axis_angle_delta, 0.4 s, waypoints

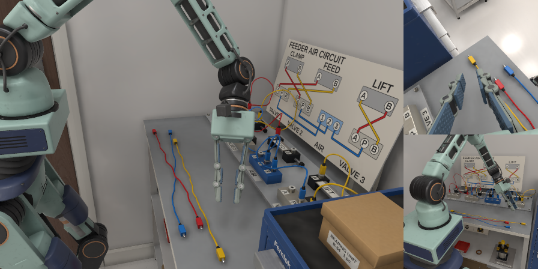R 472 -276 103, -22 -56 -80, -94 35 0, 26. Base. Camera 272 -794 504, 23 87 -43, 97 -25 2

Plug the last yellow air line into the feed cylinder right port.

position: -3.4 0.4 -4.1; rotation: -0.59 0.11 0.80 24.9
base: 0.0 0.0 0.0
